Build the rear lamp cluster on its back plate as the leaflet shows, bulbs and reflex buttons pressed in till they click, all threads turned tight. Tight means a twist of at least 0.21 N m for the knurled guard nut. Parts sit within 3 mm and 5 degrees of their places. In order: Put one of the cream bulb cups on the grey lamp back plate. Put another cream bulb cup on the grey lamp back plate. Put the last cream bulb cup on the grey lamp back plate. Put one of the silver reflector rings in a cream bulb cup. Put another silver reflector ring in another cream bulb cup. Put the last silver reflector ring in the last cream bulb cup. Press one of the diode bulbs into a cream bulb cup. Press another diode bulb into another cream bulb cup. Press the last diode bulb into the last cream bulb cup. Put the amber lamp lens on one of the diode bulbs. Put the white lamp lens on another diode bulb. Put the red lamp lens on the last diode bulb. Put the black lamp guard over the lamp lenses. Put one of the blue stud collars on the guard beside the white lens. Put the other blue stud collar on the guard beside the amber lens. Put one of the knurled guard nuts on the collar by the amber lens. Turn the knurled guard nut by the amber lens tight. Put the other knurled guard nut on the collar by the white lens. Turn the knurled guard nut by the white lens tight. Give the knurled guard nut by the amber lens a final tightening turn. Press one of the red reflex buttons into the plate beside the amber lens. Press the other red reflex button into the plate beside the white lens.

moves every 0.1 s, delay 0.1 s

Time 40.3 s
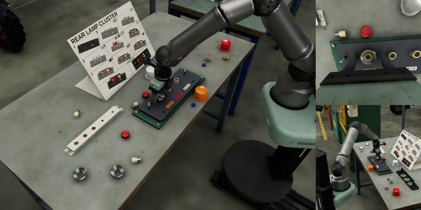C547 R504696446490599507557500582067e584585444

R497475492499504499500
R493469483497509497500
R488475471496514495500
R484486462494519493500
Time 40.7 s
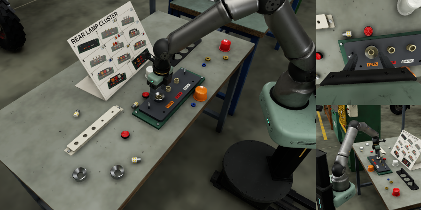C547 R502684441493600505565501576067e585585441

R482496457492522492500
R482501457491522493500
R482503456491522495500
R482504455491522496500
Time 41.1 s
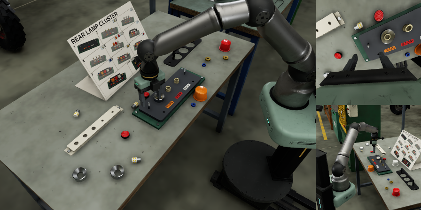C547 R494683422504600493586500551067e575596436

R482505456490522496500
R482505457489523497500
R482505457490523498500
R482504456490522499500
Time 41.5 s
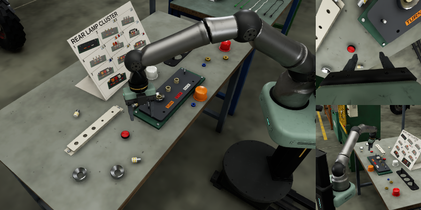C547 R486685403504597477598500519067e569606431

R481505456489522500500
R482505457489522501500
R482505456489522502500
R481505455489522503500
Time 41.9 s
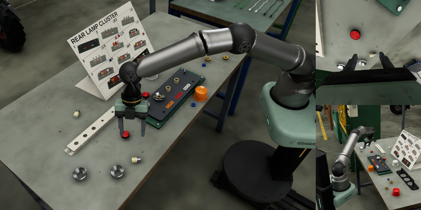C547 R478687384495592462599500485067e566612426

R482506457490522504500
R482508459490522505500
R485510464492519505500
R488513472494515504500
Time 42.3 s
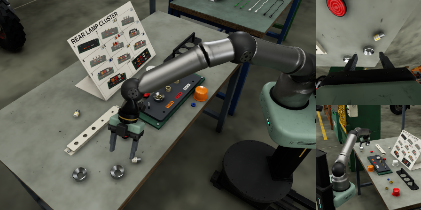C547 R470690365476585453589500454067e567616418

R492512482496510503500
R496511492498505502500
R498508497
R499505499
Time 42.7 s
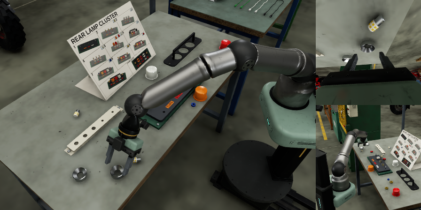C547 R467695358467582453582500443067e567619415

hold
hold
hold
R500506501
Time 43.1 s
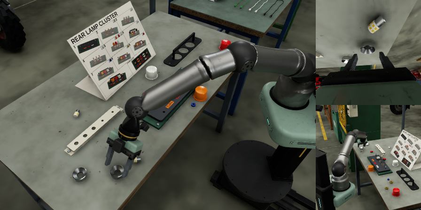C547 R467696358467582453582500443067e567619415

R500511501
R500512500
R500510500
R500507500
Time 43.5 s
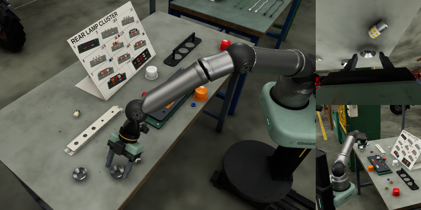C547 R467700358467582453582500443067e566621415

R500504500
hold
hold
hold
R500500500500500500470
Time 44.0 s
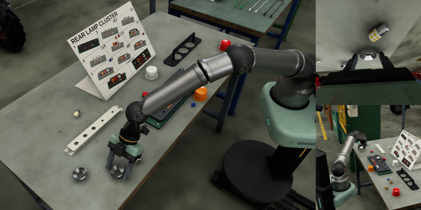C547 R467702358467582453582500443067e566622415

hold
hold
hold
R500496500
R500488500
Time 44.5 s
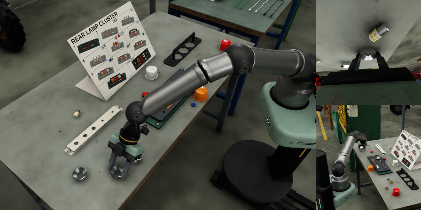C547 R467701358467582453582500443047e566621415

R502477503
R504466510500499500500
R509463520500497500500
R514468531500495499500
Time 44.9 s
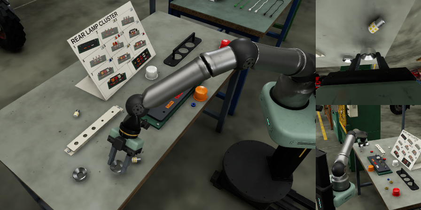C547 R468690361467582452583501444047e569612418

R518477538500494499500
R520486543500493500500
R521494545500493500500
R521499546500493499500
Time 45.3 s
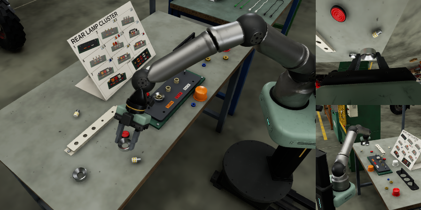C547 R476681378472582450588501452047e574598432

R521501546500493499500
R522501546500493499500
R522502546500493499500
R521502545500493500500
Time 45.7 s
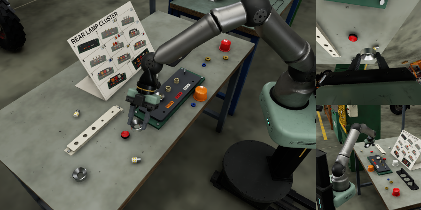C547 R486681399477582447592500461047e579590445

R521501546500493500500
R521501546500493499500
R521501546500493499500
R521502545500493500500
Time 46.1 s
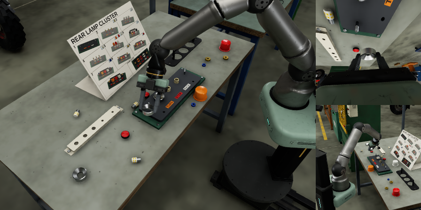C547 R495682419483582445596500471047e583586456

R521501545500493500500
R521502546501493499500e508497524
R521503546501493499500
R521504546500493500500
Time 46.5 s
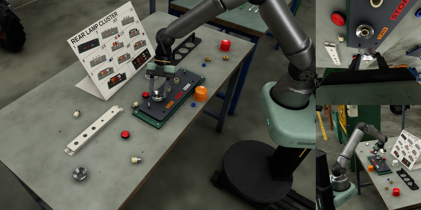C547 R505682439489582444598500481047e587584466

R520507542500493500500
R518509537500494500500
R513511527500496499500
R507512515
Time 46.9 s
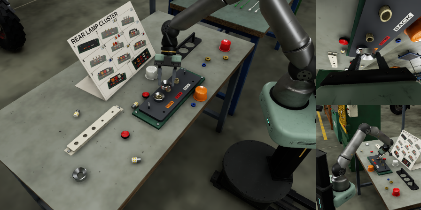C547 R513686456494582443600500490047e588585473

R502511506500499500500
R500507502
R500503500
hold
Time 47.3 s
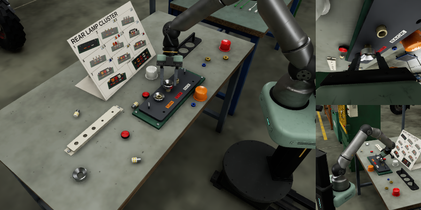C547 R514689459495582443600500492047e587587475

hold
hold
R499501500
R499502499
R500504499
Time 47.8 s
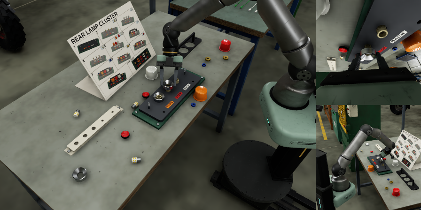C547 R514690459495582443600500492047e587587475

R500505500
R500505500
R500505500
R500505500
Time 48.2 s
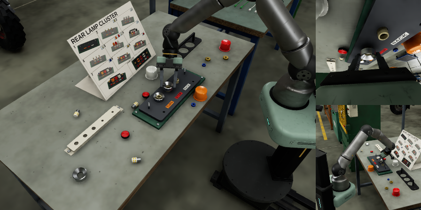C547 R514692459495582443600500492047e586588475

R500505500
R500504500
R500504500
R500504500
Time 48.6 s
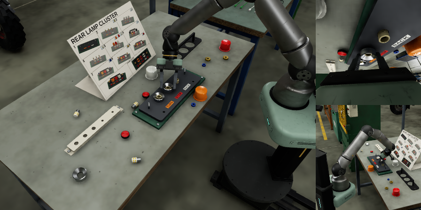C547 R514694459495582443600500492047e585589476

R500503500
R500502500
hold
hold
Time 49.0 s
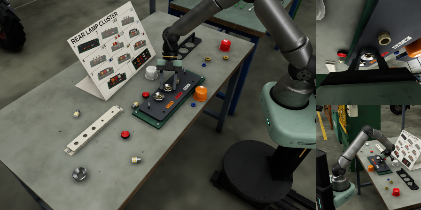C547 R514695459495582443600500492047e585589476

hold
R500500500500500500519
hold
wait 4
R500496500
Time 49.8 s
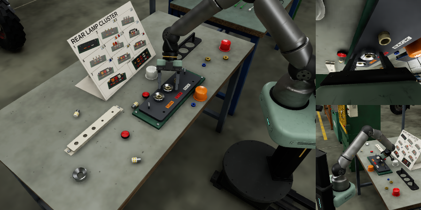C547 R514695459495582443600500492066e585589476

R500488500
R496481495500501500500
R489478485498504500500
R480482474496507500500
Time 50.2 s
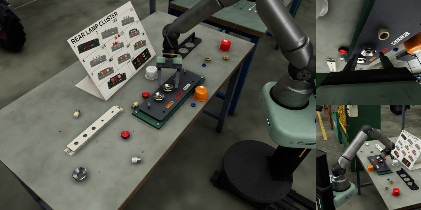C547 R513689457494582443600500490066e587587473

R473488466495509501500
R470495460495510501500
R469499460495510501500
R469501460494510502500
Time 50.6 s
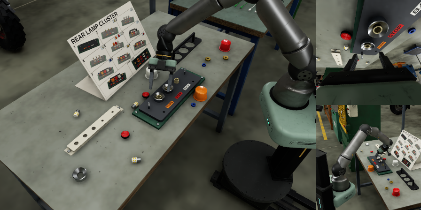C547 R501685442486577438597500477066e583589468

R468501459494511502500
R469501460495511502500
R468502459495511503500
R468502459495511503500
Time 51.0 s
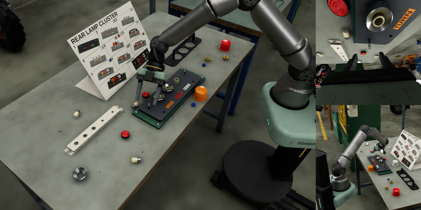C547 R487685424474572435592500462066e577594463

R468502460495511503500
R469502460495511503500
R469502460495511503500
R468502460496511504500
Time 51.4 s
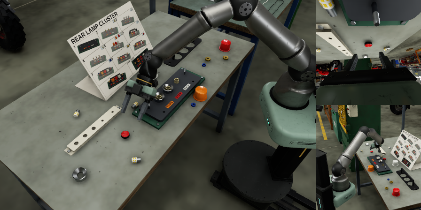C547 R473686406461565435585499447066e571600456

R468502460496511504500
R469502460496511504500
R468502460496511504500
R468502459496511505500
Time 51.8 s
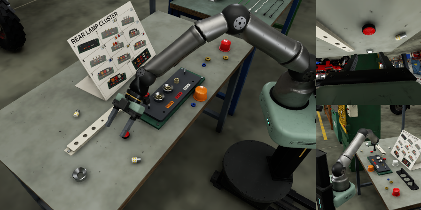C547 R459687388447559439575500434066e565609445

R468502460496511505500
R468503460496511505500
R467505460496511505500
R469507463497511505500
